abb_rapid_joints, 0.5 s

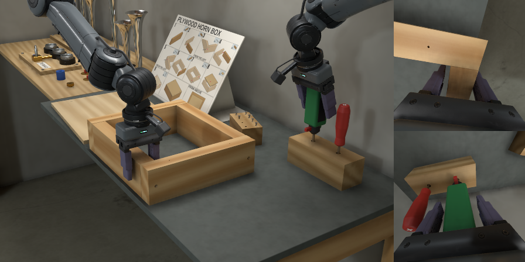R joints 48 32 -90 96 -54 -55 146, 419 -131 163, 34 -6 -94, 17 99 0, 72. L joints -10 29 -87 99 22 -68 147, 10 64 53, 0 0 -100, -99 16 0, 58. Torso joints 762. Base. Camera -596 -820 612, 61 69 -40, 75 -66 0
T_ROB_R: MoveAbsJ [48.0,32.3,-90.4,96.4,-54.3,-54.7,146.3], vmax, fine, tool0;
T_ROB_R: g_MoveTo 72.2;
T_ROB_L: MoveAbsJ [-9.9,29.4,-86.9,99.1,22.4,-67.7,147.1], vmax, fine, tool0;
T_ROB_L: g_MoveTo 58.0;
Set_torso [762.4];
Set_base [0.0,0.0,0.0];

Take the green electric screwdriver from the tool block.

T_ROB_R: MoveAbsJ [48.0,32.2,-90.6,96.4,-54.2,-55.2,146.3], vmax, fine, tool0;
T_ROB_R: g_MoveTo 35.1;
T_ROB_L: MoveAbsJ [-9.8,29.3,-86.9,99.3,22.4,-67.9,147.0], vmax, fine, tool0;
T_ROB_L: g_MoveTo 12.3;
